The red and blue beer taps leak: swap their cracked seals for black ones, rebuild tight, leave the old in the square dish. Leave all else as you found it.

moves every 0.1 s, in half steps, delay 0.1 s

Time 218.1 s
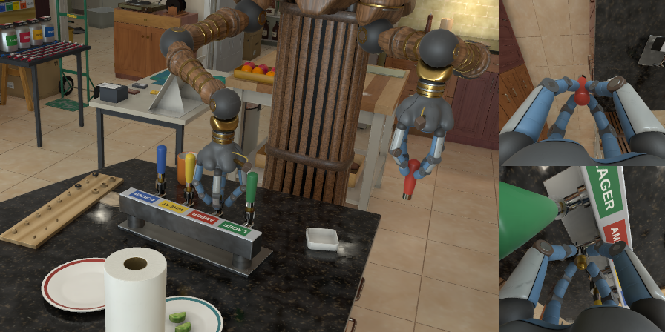C524 R489682605500600500402500518035t500473678i527499678m501527678r473501678e446594700 L602625553500600500408500461022t500521678i521501679m500480678r479500679e655576642

R499498504499594498500t500499500 Lt498488494
R499496503498594501500m500501500r499500500 Lt498488493
R499498504498594501500 Lt498488493
R501498504500594500500 Lt498488493
R499498504500594500500 Lt498488494i484499492
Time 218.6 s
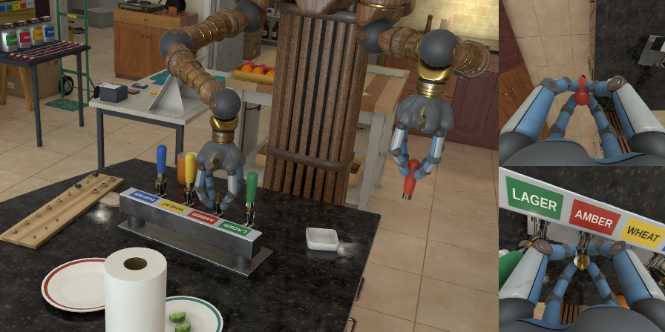C524 R489682605500600500454500589037t500472678i528499679m500528679r472500679e445595700 L602625553500600500408500461022t500521678i521501679m500480678r479500679e655576642

R499496504500594500500 Lt498488494
R497498505500592500500 Lt498488494
R499498503500592500500 Lt498488494
R499498503498594501500 Lt498488493
R499496504498594501500 Lt498488493
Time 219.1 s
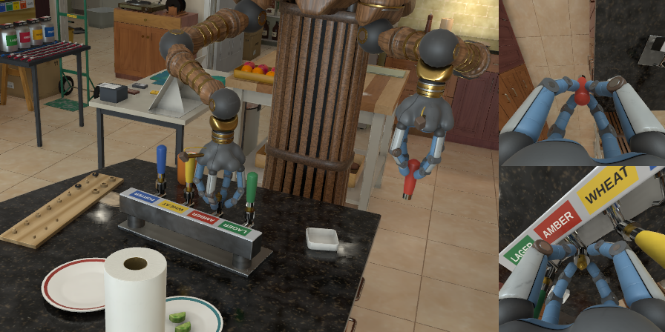C524 R489682605500600500540500591038t500472678i528499679m500529679r471500679e445596700 L602625553500600500408500461022t500521678i521501679m500480678r479500679e655576642

R499498504500594500500e511514496 Lt498488493
R499498504500594500500 Lt498488494
R499498504500594500500 Lt498488494
R499498503500594500500 Lt498488494
R499498503500594500500 Lt498488494
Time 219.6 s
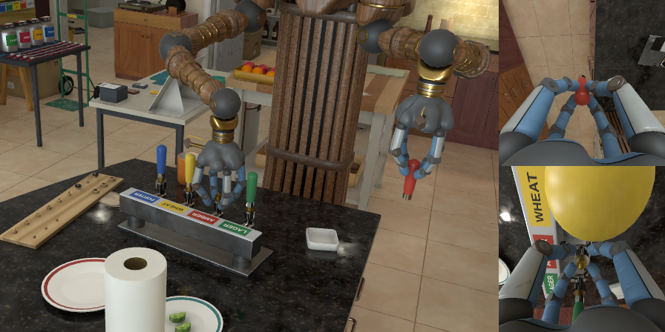C524 R489681605500600500597500524038t500472678i528499679m500529679r471500679e445597701 L602625553500600500408500461022t500521678i521501679m500480678r479500679e655576642

R499498504500592500500 Lt498488494
R499498504500592500500 Lt498488493
R499498504498594501500 Lt498488493
R499496503498586501500 Lt498488493
R499496503500550500500 Lt498488494
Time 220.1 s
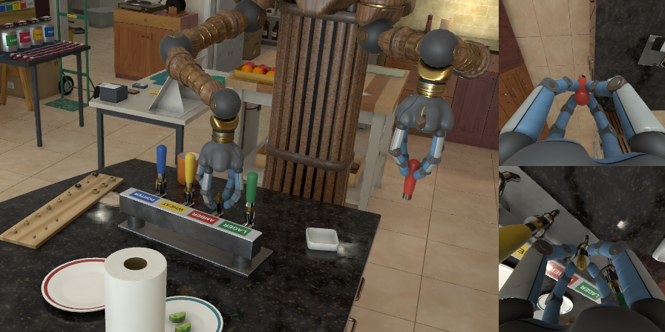C524 R489682605500600500580500440038t500472678i528499679m500529679r471500679e445598701 L602625553500600500408500461022t500521678i521501679m500480678r479500679e655576642

R499498504 Lt498488494
Lt498488494
Lt498488494
Rt500503500i497501500m500497500r503500500 Lt498488493
R499498504499496498500t500504500i495501500m500496500r505500500 Lt498488493
R499498504499492498500t500504500m500496500 Lt498488493
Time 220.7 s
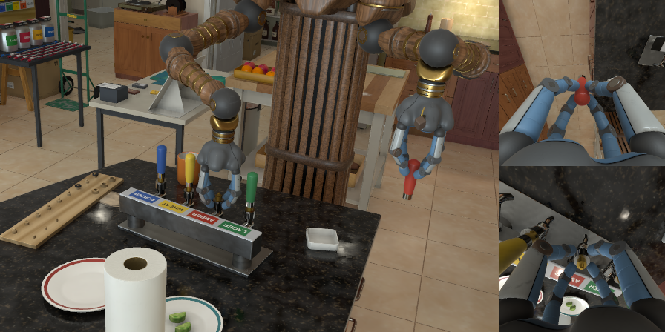C524 R489681605500600500571500430037t500472678i528500679m500528679r472500679e445599701 L602625553500600500408500461022t500521678i521501679m500480678r479500679e655576642

R499498503500490500500t500504500i495500500m500496500r505500500 Lt498488494
R499498503500484500500t500504500i495500500m500496500r501500500 Lt498488494
R499498504500470500500t500502500i500499500m500495500 Lt498488494
R499498504500452500500t500503499i495499497m500495498r507500497 Lt498488494
R499498503500430500500t500507496i488499493m501489494r514500493 Lt498488494
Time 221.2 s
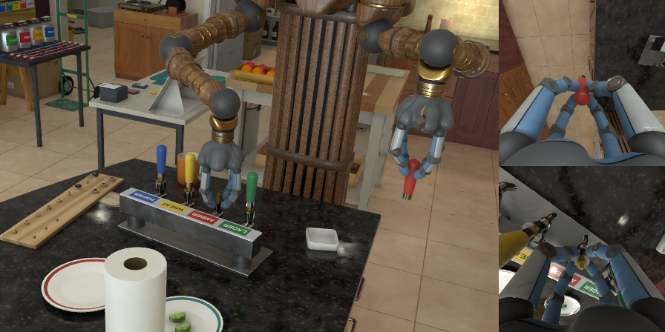C524 R489681605500600500581500442028t500477679i523501680m499524680r475500680e445598701 L602625553500600500408500461022t500522678i521501679m500480678r479500679e655576642

R499498503500412500500t500511493i482499490m501483490r520501489 Lt498488493
R499498504498406501500 Lt498488493
R499496504498406501500r518501491 Lt498488493
R499496504500406500500 Lt498488494
R499496504500406500500e511504494 Lt498488494
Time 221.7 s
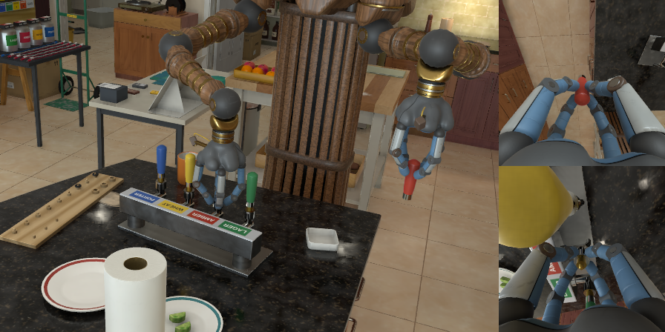C524 R489682605500600500598500518025t500478678i522500678m500522678r477499678e445597701 L602625553500600500408500461022t500521678i521501679m500480678r479500679e655576642

R499496504500406500500 Lt498488494
R499496504500406500500 Lt498488494
R499496504500406500500 Lt498488493r513499493
R499496504500406500500 Lt498488493
R499496504500406500500 Lt498488494
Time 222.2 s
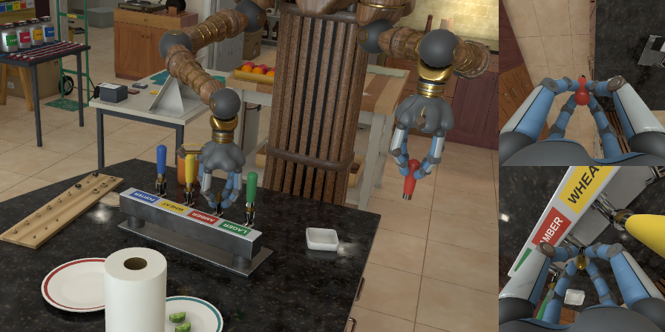C524 R489682605500600500547500588025t500477678i522500678m500522678r477499679e445596701 L602625553500600500408500461022t500521678i521501679m500480678r479500679e655576642

R499496504500406500500 Lt498488494
R499496504500406500500 Lt498488494
R499496504500406500500 Lt498488494
R499496504500406500500 Lt498488494
R499496504500406500500 Lt498488494
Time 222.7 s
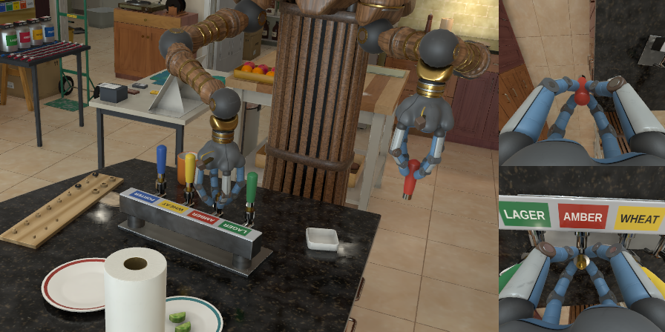C524 R489681605500600500460500592025t500477678i522500678m500522678r477499679e445595700 L602625553500600500408500461022t500521678i521501679m500480678r479500678e655576642

R499496504500406500500 Lt498488493
R499496504500406500500 Lt498488493
R499496504500406500500e510510497 Lt498488493
R499496504500406500500 Lt498488494r513500494
R499496504502408499500 Lt498488494
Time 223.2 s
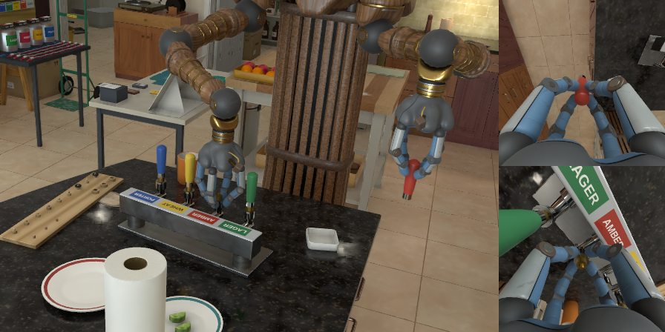C524 R489681605500600500403500525025t500477678i522500678m500522678r477499679e445595700 L602625553500600500408500461022t500521678i521501679m500480678r479500678e655576642

R499496504502408499500 Lt498488494
R499496504500406500500 Lt498488493
R499496504500406500500 Lt498488493
R499496504500406500500 Lt498488493
R499496504500406500500 Lt498488493
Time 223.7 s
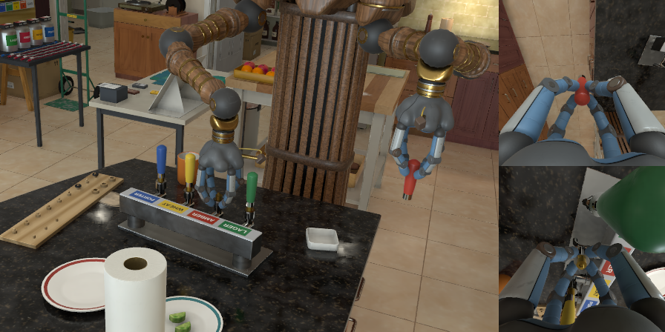C524 R489681605500600500420500440025t500478678i522500678m500522678r478499679e445594700 L602625553500600500408500461022t500521678i521501679m500480678r479500679e655576642

R499496504500406500500 Lt498488493
R499496504500406500500 Lt498488494
R497496505500406500500 Lt498488494
R497496505500418500500 Lt498488494
R499496504500454500500 Lt498488493
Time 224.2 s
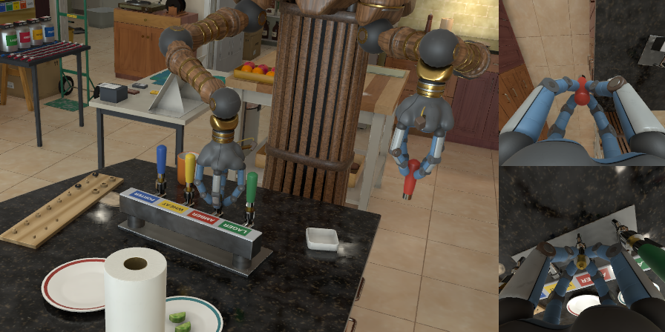C524 R489681605500600500498500400025t500478678i522500678m500522678r477500679e445593700 L602625553500600500408500461022t500522678i521501679m500480678r479500679e655576642

Lt498488493
Lt498488493
R499496504500500500500 Lt498488494
Lt498488494
Lt498488494
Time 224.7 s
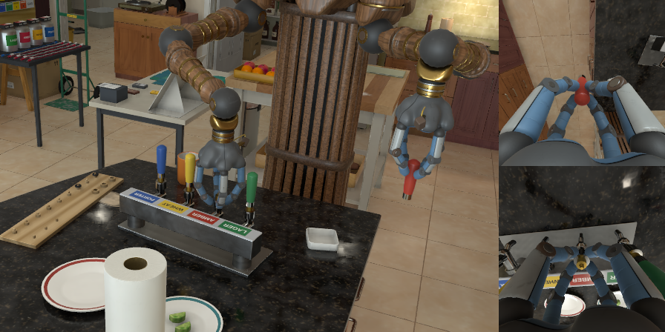C524 R489681605500600500519500402025t500478678i522500678m500522678r477500679e445593700 L602625553500600500408500461022t500521678i521501679m500480678r479500679e655576642

R499496504500502500500t500507497i489499495m500490495r512501494 Lt498488493
R499496504500504500500t500502499i497500499m500497499r503500499 Lt498488493
R499496504500508500500t500499500i501500500m500501500r499500500 Lt498488493
R499498504500510500500t500499500i501500500m500501500r499500500 Lt498488494
R499498504500516500500t500498499i502500499m500502499r498500499 Lt498488494r513500493
